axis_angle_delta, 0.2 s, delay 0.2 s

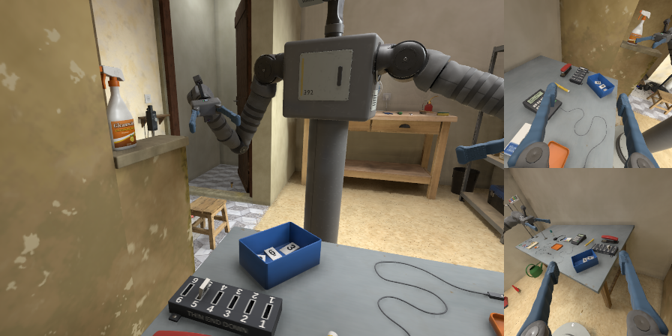R 429 -219 298, 59 76 -29, 77 -63 -10, 124. L 514 413 279, 41 -84 -36, -89 -45 1, 124. Camera 1058 305 394, -81 -51 -28, -53 85 -1

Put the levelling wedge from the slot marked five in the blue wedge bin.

right position: 8.4 6.5 -4.0; rotation: -0.51 0.63 -0.58 16.6; gripper: 10.3
left position: 0.0 0.0 0.0
